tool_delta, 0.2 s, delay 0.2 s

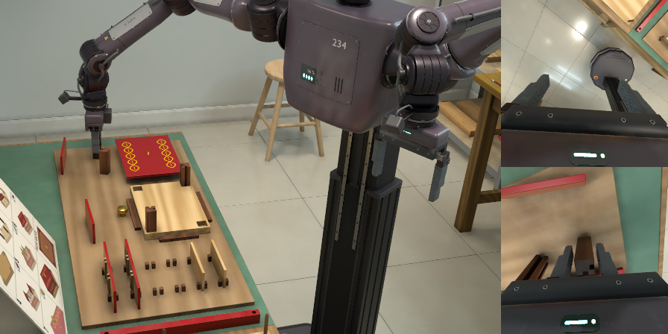R -381 1051 1979, 0 100 0, -7 0 100, 36. L 322 678 1204, 0 100 0, -74 0 68, 110. Base. Camera 1103, 3 48 87, 100 -6 0

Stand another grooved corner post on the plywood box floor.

R500500500500500500464 L500500500500500500500 B500500500
